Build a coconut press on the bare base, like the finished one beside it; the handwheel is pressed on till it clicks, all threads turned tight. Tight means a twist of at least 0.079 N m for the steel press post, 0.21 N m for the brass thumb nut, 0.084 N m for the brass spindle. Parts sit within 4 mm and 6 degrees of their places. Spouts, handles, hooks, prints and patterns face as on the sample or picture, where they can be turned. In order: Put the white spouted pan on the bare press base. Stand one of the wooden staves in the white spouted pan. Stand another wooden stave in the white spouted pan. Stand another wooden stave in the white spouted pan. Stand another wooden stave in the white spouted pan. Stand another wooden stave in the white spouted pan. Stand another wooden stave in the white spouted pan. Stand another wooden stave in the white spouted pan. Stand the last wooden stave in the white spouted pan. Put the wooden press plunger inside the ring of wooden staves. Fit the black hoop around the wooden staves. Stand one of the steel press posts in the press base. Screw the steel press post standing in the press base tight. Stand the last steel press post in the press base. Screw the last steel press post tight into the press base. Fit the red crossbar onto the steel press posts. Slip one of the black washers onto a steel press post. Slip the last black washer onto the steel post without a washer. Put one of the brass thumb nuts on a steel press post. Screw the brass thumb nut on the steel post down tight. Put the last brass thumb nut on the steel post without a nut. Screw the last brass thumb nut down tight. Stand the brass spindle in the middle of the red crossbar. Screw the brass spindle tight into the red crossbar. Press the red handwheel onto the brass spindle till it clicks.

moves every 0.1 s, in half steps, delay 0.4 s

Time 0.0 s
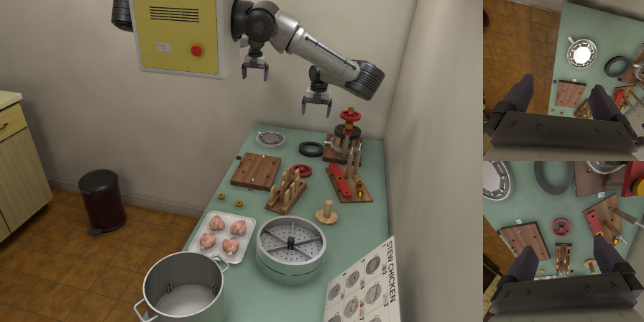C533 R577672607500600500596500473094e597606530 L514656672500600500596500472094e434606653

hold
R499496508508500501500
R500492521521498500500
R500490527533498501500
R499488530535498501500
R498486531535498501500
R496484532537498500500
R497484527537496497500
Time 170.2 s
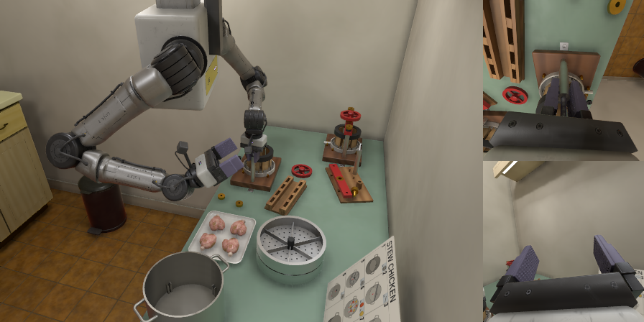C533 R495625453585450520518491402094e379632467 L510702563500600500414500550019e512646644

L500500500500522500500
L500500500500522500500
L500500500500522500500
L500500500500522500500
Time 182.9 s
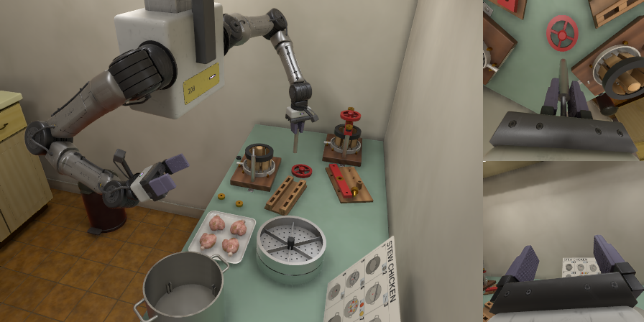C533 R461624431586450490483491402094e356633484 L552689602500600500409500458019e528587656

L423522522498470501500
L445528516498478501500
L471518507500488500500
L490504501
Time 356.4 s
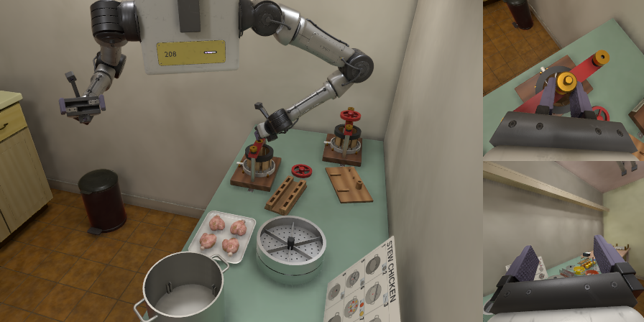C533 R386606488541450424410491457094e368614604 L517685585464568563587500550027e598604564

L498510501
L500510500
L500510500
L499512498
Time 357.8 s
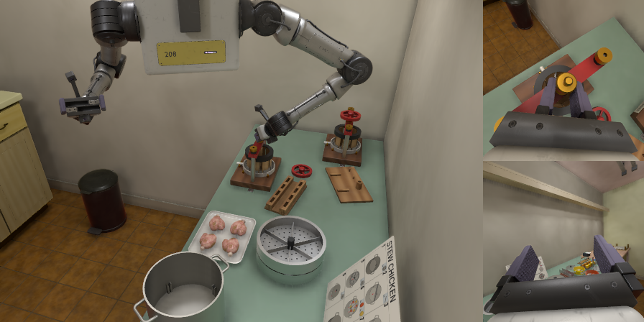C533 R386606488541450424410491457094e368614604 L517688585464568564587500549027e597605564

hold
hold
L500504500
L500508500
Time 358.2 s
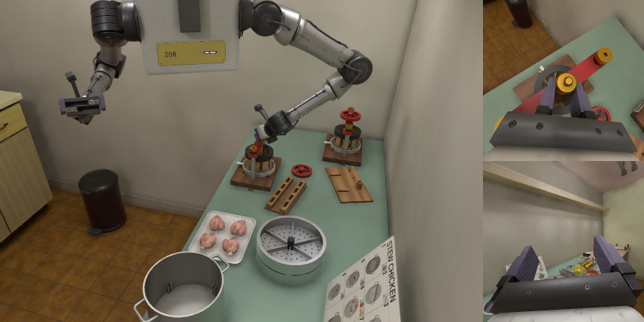C533 R386606488541450424410491457094e368614604 L517687585464569563587500549027e597605564

L500510500
L499512498
L499516498
L499500498
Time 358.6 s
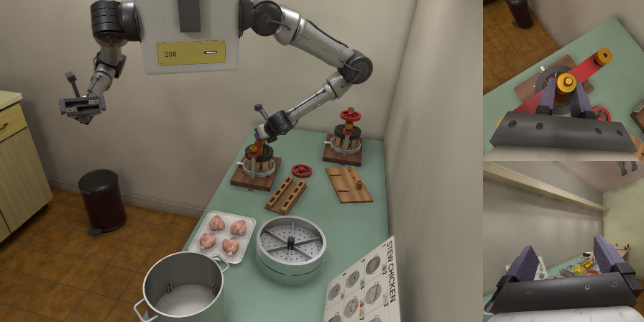C533 R386606488541450424410491457094e368614604 L517688585464568563587500549027e597605564

hold
hold
hold
hold
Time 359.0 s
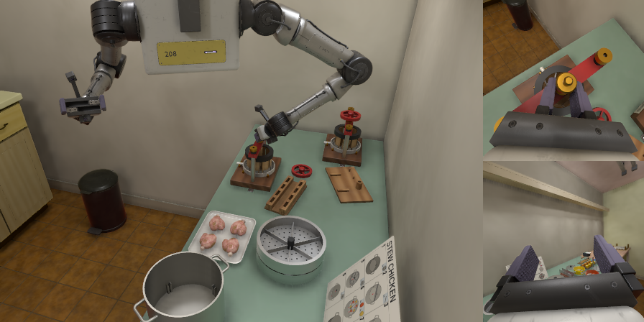C533 R386606488541451424410491457094e368614604 L517688585464568564587500549027e597605564

hold
L499496498
L499492498
hold
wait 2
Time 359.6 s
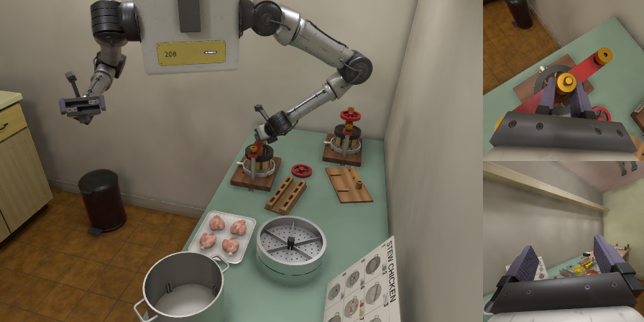C533 R386606488541450424410491457094e368614604 L517688585464568564587500549027e597605564

hold
L501502502
L501504502
L501506502
L500508500
L500510500
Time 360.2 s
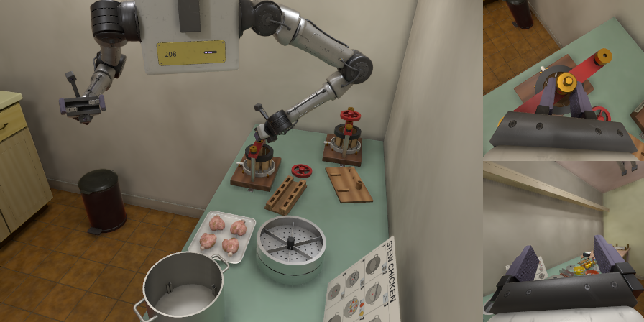C533 R386606488541450424410491457094e368614604 L517687585464568563587500549027e597605564

L500500500500500500500
hold
hold
hold
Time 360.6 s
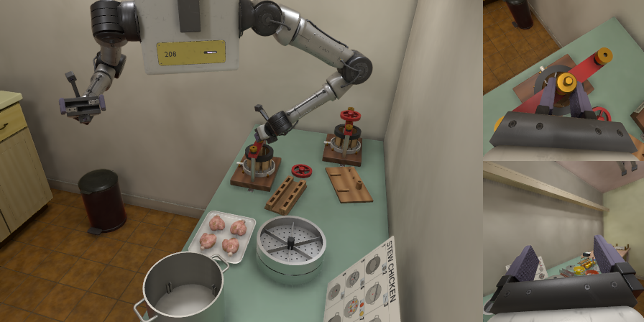C533 R386606488541450424410491457094e368614604 L517688585464568564587500550027e597605564

L500500500499500498500
hold
hold
L500500500500510500500
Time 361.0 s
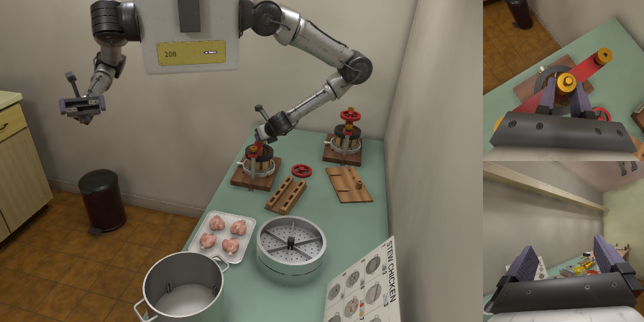C533 R386606488541450424410491457094e368614604 L517688585464568564587500550027e597605564

L499502498500522500500
L497502497500530500500
L499502498499532498500
L499500498497522500500
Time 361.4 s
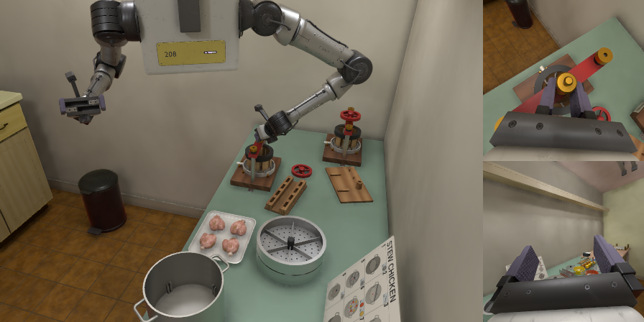C533 R386606488541450424410491457094e368614604 L517688585466569564588500547027e597606564

L500498500498510501500
hold
L500498500
hold
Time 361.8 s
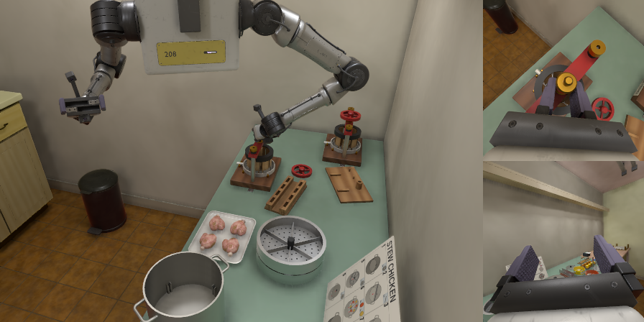C533 R386606488541450424410491457094e368614604 L517688585480569570596500528027e594611561

hold
L500498500500500500510
hold
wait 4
L500500500496500498500
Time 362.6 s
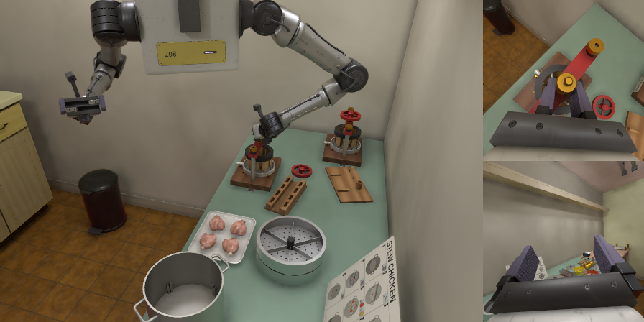C533 R386606488541450424410491457094e368614604 L517688585481569570596500527027e594611561

L498498501483500496500
L500498503471500491500
L500496503467500489500
L497496503465500491500
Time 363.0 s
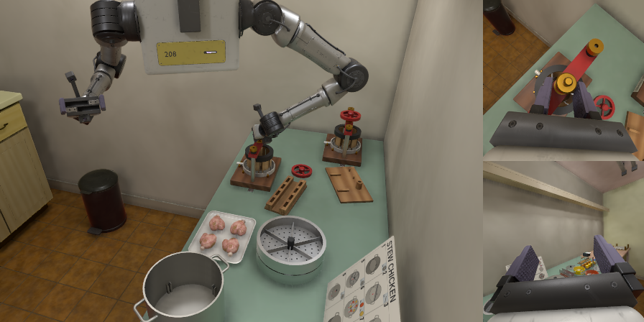C533 R386606488541450424410491457094e368614604 L517687585481570569596500527037e594611561

L498498501465500491500
L500498503465500491500
L500496503465500491500
L498498501467500492500
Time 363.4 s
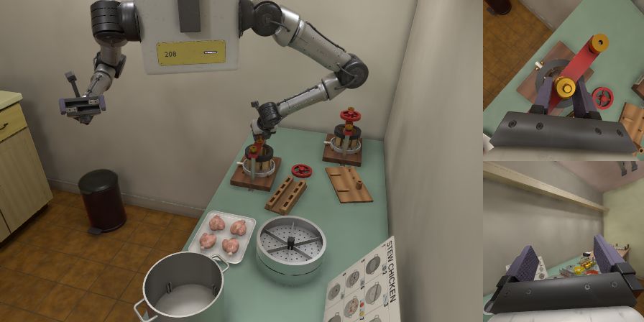C533 R386606488541450424410491457094e368614604 L516687585486585550596500527037e595609566

L498498501467500492500
L498498501465500491500
L498498501465500491500
L500498500470488489500
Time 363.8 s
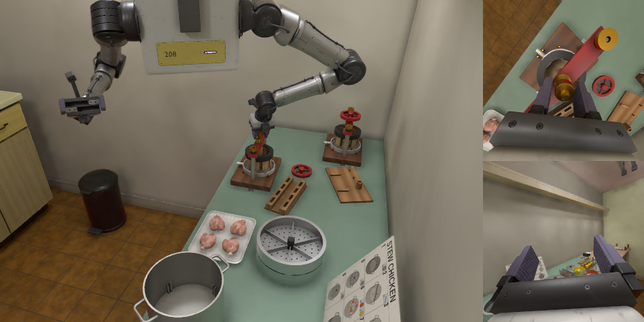C533 R386606488541450424410491457094e368614604 L516686586492596527596500527037e594607573

L500498500483448493500
L500500500495412497500
L502500499499400498500
L499500498500398500500
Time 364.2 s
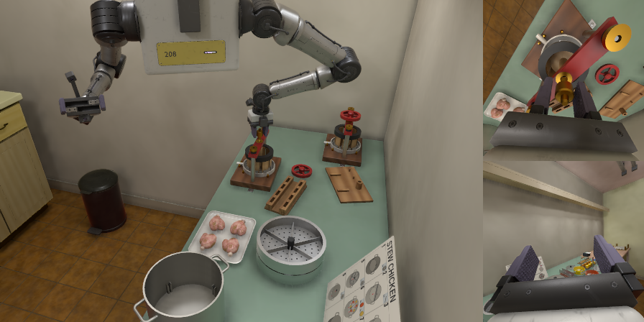C533 R386606488541450424410491457094e368614604 L516686586499600502595500531037e592608580

L500500500500396500500
L500500500500396500500
L500500500500396500500
L500500500500396500500
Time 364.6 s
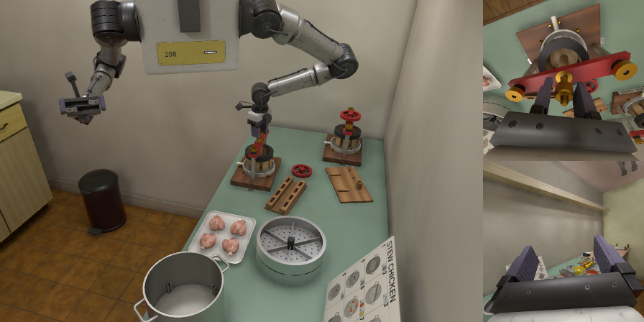C533 R386606488541450424410491457094e368614604 L516685586500600500552500585037e591606585

L500500500500396500500e496490520
L500500500500398500500
L500500500500398500500
L498500501500396500500
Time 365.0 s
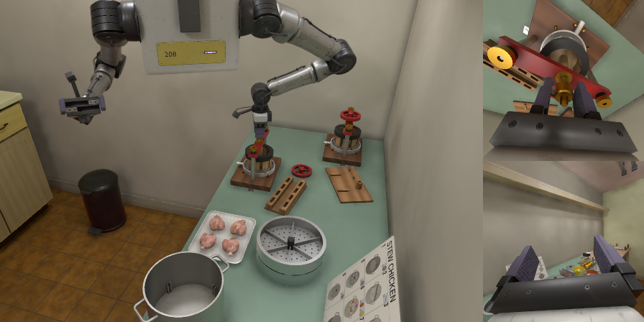C533 R386606488541450424410491457094e368614604 L516685586500600500476500597037e589603591

L500500500499396498500
L500500500499398498500
L500500500500398500500e488488526
L500498500500408500463
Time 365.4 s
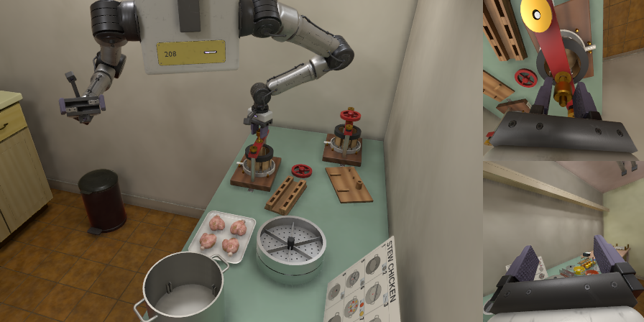C533 R386606488541450424410491457094e368614604 L516685586500600500414500552037e588601596

L500500500500444500500
L498500501498478501500
hold
L499500498500500500500
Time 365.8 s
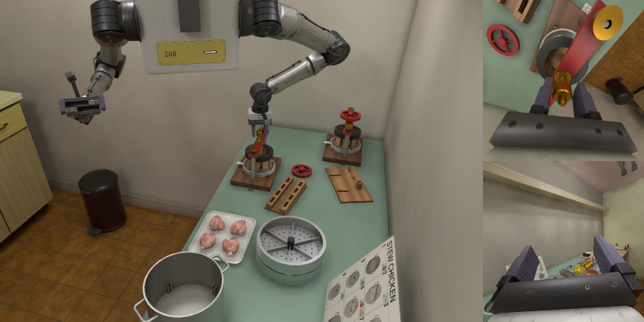C533 R386606488541450424410491457094e368614604 L516685586500600500402500480037e585598603

hold
hold
hold
hold
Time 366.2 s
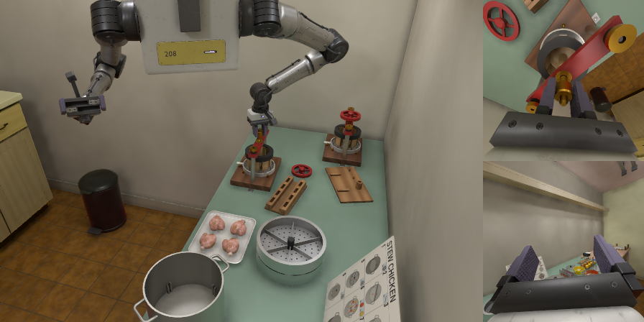C533 R386606488541450424410491457094e368614604 L516686586500600500405500470027e584598604

L499500498500546500500
L499500498500592500500
L497500497500610500500
L497500497500610500500
L497500497500610500500
L497500497500612500500
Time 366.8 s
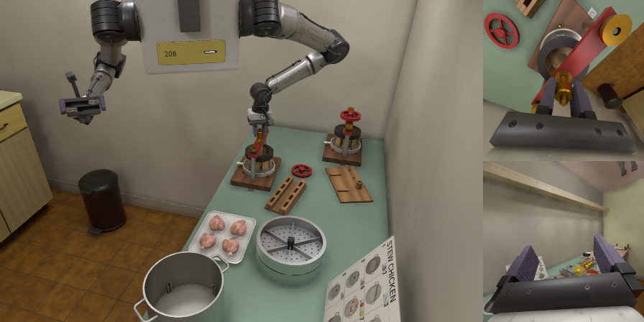C533 R386606488541450424410491457094e368614604 L516686586500600500400500502027e586599601

L497500497500612500500e511518464
L497500497500610500500
L497500497500610500500
L496500498500612500500
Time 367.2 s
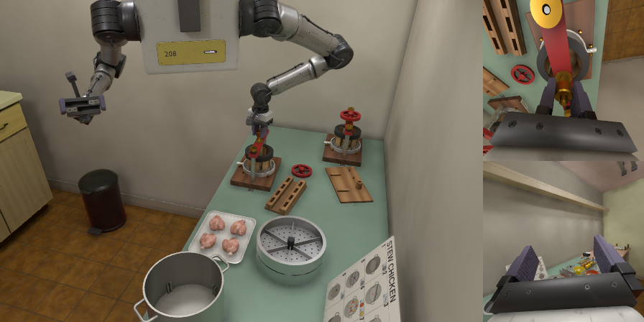C533 R386606488541450424410491457094e368614604 L516686586500600500434500575027e588602594

L496500498500610500500
L497500500500610500500
L497500500500612500500
L497500500500612500500
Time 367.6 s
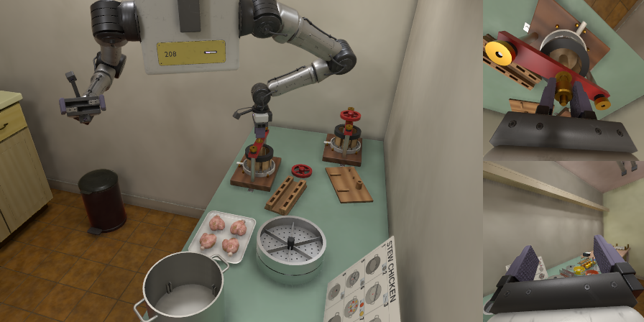C533 R386606488541450424410491457094e368614604 L516686586500600500510500599027e590605588

L497500500500612500500
L497500500500610500500
L497500500500610500500e502516466
L497500500500612500500
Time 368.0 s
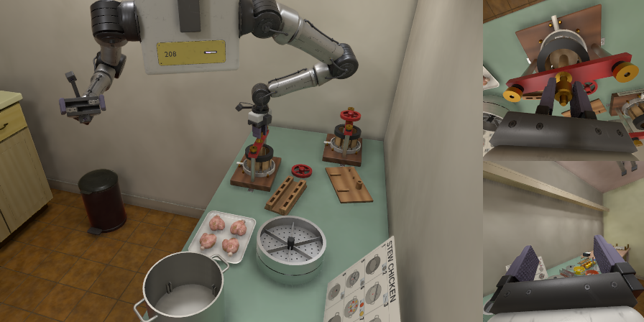C533 R386606488541450424410491457094e368614604 L516686586500600500580500560027e591607583

L499500498500610500500
L499500498500610500500
L499500498500610500500
L499500498500604500510
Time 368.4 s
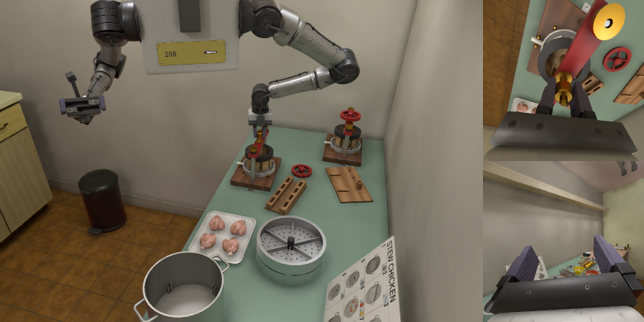C533 R386606488541450424410491457094e368614604 L516687586500600500598500481027e592610576

L499500498500570500500
L499500498500532500500
hold
hold
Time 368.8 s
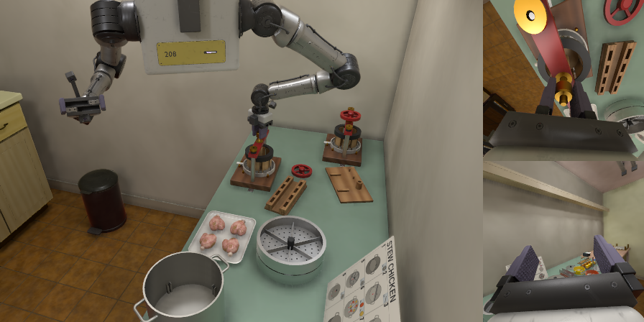C533 R386606488541450424410491457094e368614604 L516687586500600500555500416027e592612570

hold
hold
L500500500500456500500
L500500500500410500500
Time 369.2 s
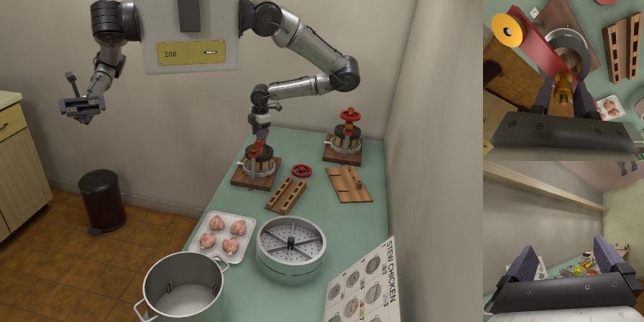C533 R386606488541450424410491457094e368614604 L516687586500600500543500410037e591613569

L500498503500394500500
L500500500500394500500
L500500500500394500500
L500500500500394500500
L500500500500396500500e497492521
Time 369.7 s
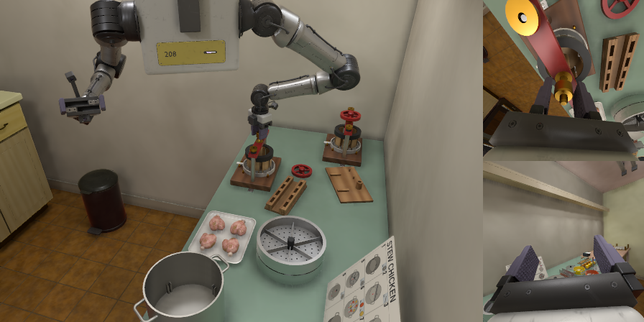C533 R386606488541450424410491457094e368614604 L516687586500600500577500436037e592611574

L500500500500396500500
L500500500499394498500
L500500500500394500500
L500500500500394500500
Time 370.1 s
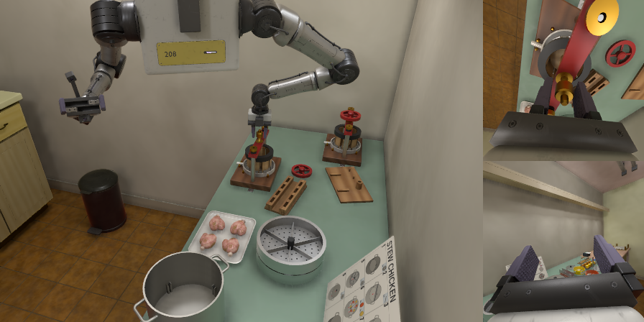C533 R386606488541450424410491457094e368614604 L516687586500600500599500511037e591609579

L500498500500394500500
L498498501500394500500
L500500500500394500500
L500500500500394500500e494492521
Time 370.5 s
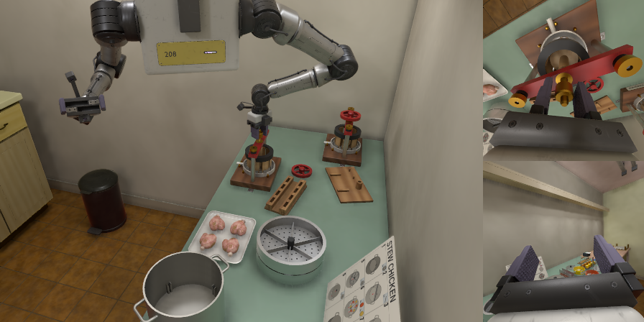C533 R386606488541450424410491457094e368614604 L516687586500600500561500579037e590606585

L500500500500394500500
L500500500500394500500
L500500500500392500500
L500500500500394500500
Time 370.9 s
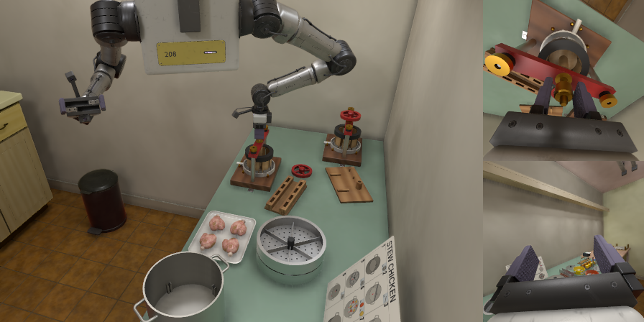C533 R386606488541450424410491457094e368614604 L516687586500600500485500599037e589604591

L500500500500396500500
L500500500500394500500
L500500500500400500463e487488527
L500500500500434500500
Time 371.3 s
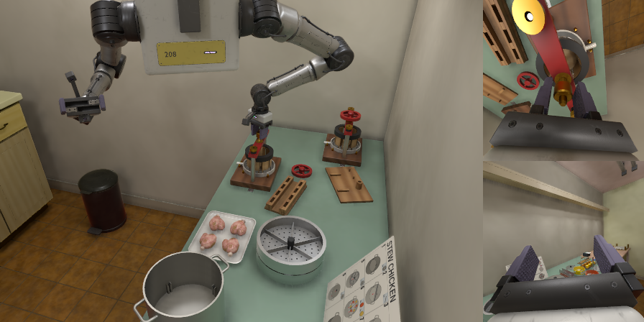C533 R386606488541450424410491457094e368614604 L516687586500600500418500557037e587601597

L500500500500472500500
hold
hold
hold
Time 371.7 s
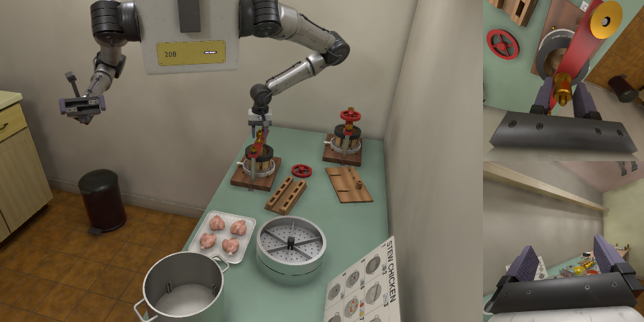C533 R386606488541451424410491457094e368614604 L516687586500600500401500486037e585599603

hold
hold
L497500500500546500500
L497500500500592500500
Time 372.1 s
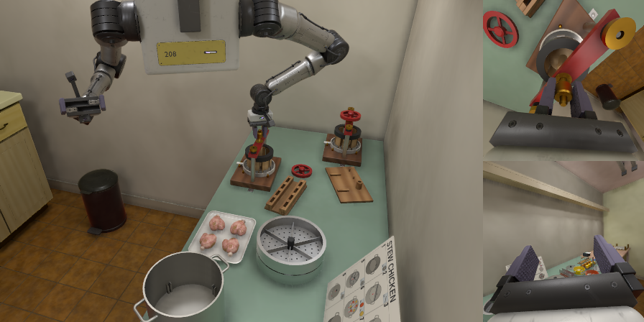C533 R386606488541450424410491457094e368614604 L516687586500600500402500480028e584599603

L497500500500610500500
L497500500500612500500
L498500501500610500500
L498500501500610500500
L500500500500610500500
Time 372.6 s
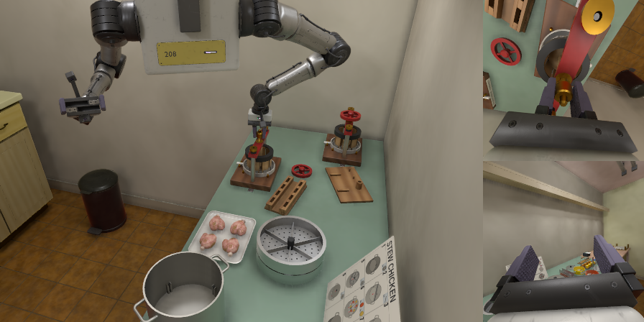C533 R386606488541450424410491457094e368614604 L516687586500600500406500533028e586601598

L499500498500610500500e509516465
L499500498500608500500
L499500498500610500500
L499500498500610500500
